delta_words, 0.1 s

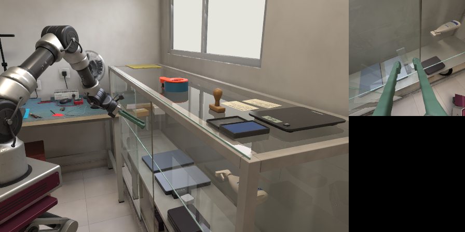R -169 427 1270, 80 58 14, 16 1 -99, 36. Camera 902, 0 29 96, 100 0 0

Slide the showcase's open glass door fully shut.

R right 5 away 3
